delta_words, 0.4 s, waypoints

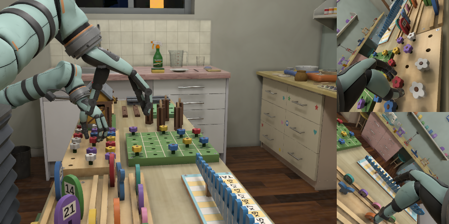R -90 136 624, 0 100 0, 99 0 15, 81, tips 13 -10 103, 18 89 104, 3 90 105. L -222 305 1017, 0 100 0, -89 0 46, 35, tips 12 -16 104, 20 -64 105, 6 -64 105. Base. Camera 334, 0 22 98, 100 0 0

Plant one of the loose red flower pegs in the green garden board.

R right 0 L down 4 near 1 tipaway 0 close 6t500495500i500505500m500506500 B500500500
